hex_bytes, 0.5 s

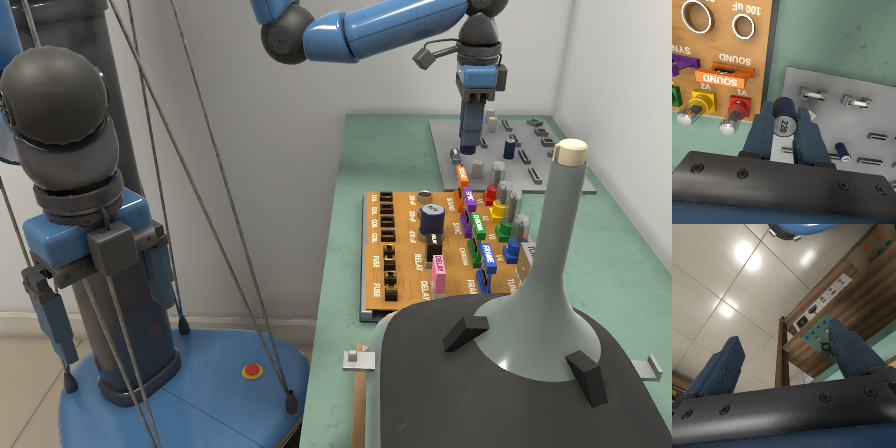R -221 360 438, 0 100 0, 66 0 75, 94. L 218 361 908, 1 100 1, 6 -1 100, 25. Base. Camera 1221, -1 51 86, 100 2 0

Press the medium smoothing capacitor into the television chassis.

800800800800800800000AEA34A829800800800FF7800800800
